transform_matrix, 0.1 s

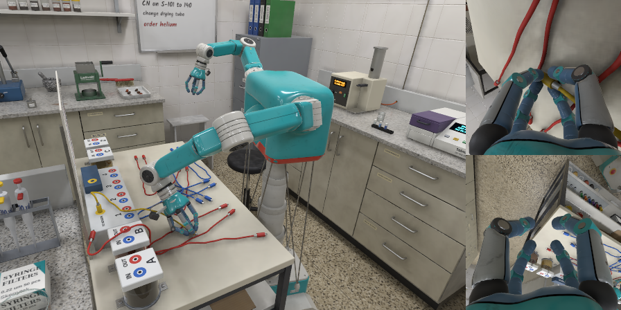R 331 -434 245, 29 0 -96, 0 100 0, 34, tips 0 -24 124, 24 0 123, 0 24 123, -24 0 123. L 449 397 18, -46 44 -77, 88 13 -46, 13, tips 0 17 122, 8 0 124, 0 -10 124, -18 0 123. Base. Camera 528 1143 649, -24 -87 -44, -97 24 4
right matrix: -0.956 0.004 0.292 0.331 0.006 1.000 0.003 -0.434 -0.292 0.005 -0.956 0.245; gripper: 0.034; thumb: 0.000 -0.024 0.124; index: 0.024 0.000 0.123; middle: 0.000 0.024 0.123; ring: -0.024 0.000 0.123
left matrix: 0.100 0.881 -0.463 0.449 0.890 0.129 0.437 0.397 0.445 -0.456 -0.771 0.018; gripper: 0.013; thumb: 0.000 0.017 0.122; index: 0.008 0.000 0.124; middle: 0.000 -0.010 0.124; ring: -0.018 0.000 0.123
base: 0.000 0.000 0.000

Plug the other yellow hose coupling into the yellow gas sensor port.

right matrix: -0.956 0.004 0.292 0.331 0.005 1.000 0.003 -0.434 -0.292 0.004 -0.957 0.245; index: 0.024 0.000 0.124; ring: -0.024 0.000 0.124
left matrix: 0.101 0.880 -0.464 0.448 0.890 0.129 0.438 0.398 0.445 -0.457 -0.770 0.016; gripper: 0.000; thumb: 0.000 -0.002 0.111; index: -0.023 0.000 0.099; middle: 0.000 0.019 0.101; ring: 0.011 0.000 0.104
